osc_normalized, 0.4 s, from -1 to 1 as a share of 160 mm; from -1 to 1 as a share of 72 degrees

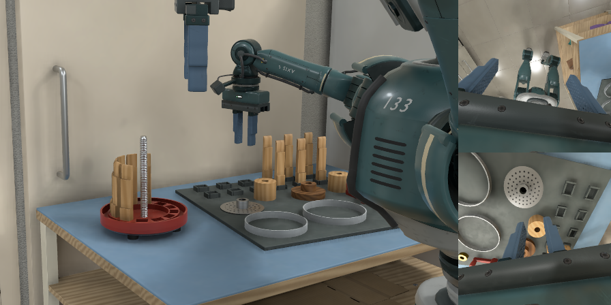R 236 -674 170, -1 0 -100, 71 -71 0, 29. L 397 125 414, 0 0 -100, 0 -100 0, 110. Base. Camera 439 963 508, -10 -97 -22, -100 10 2

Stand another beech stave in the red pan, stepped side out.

[-0.375, -0.563, -0.002, -0.117, 0.178, -0.232, 0.47, 0.000, 0.000, 0.000, 0.000, 0.000, 0.000, -1.00, 0.000, 0.000, 0.000]
